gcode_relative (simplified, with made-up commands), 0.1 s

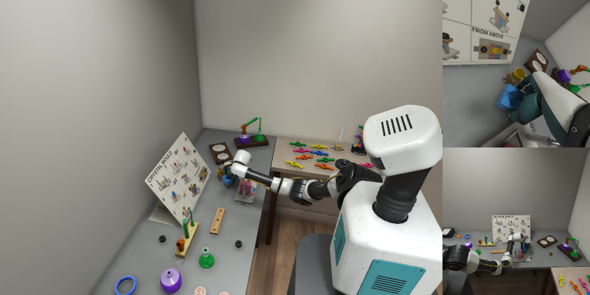R 508 -562 49, 0 -1 -100, 67 -74 0, 31, tips 15 14 124, 16 77 125, 6 45 63, -10 42 56, -22 42 51. Base. Camera 243 462 974, 24 -79 -56, -96 -27 -3

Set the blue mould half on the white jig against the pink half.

G91 G1 X1.0 Y6.3 Z3.5 A-0.1 B-0.3 C6.2 S16.2
